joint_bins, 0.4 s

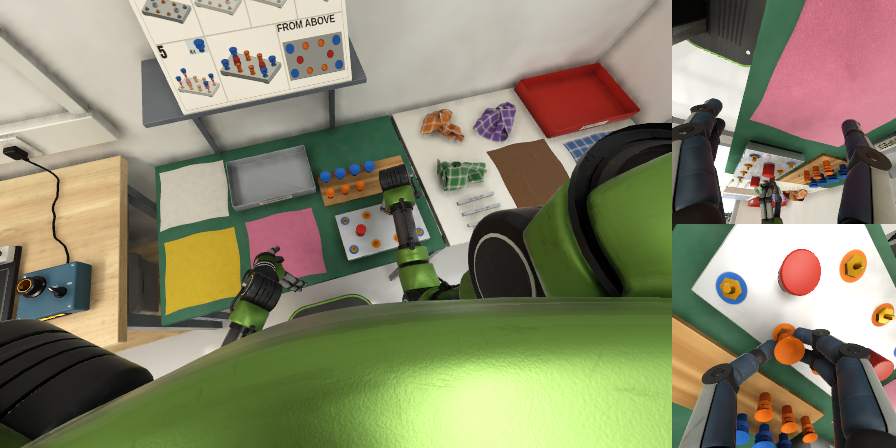R joints 8 -8 101 -21 -66 -145, 433 -300 863, -12 4 -99, -76 64 12, 15, tips 0 -14 144, 12 19 146, -12 16 146. L joints -36 -35 119 -30 -50 -104, 300 83 882, 12 -32 -94, 94 35 0, 126, tips 0 75 145, 12 -74 147, -12 -74 147. Torso joints 750. Base. Head -15 69. Camera 85 -14 1730, 35 -9 -93, -26 -97 0

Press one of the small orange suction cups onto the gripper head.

128 128 125 128 131 129 0 128 128 128 128 127 127 128 127 127 128 128 128 128 128 128 255 128 128 128 128 128 128 128 128 128 128 128 128 128 128 128
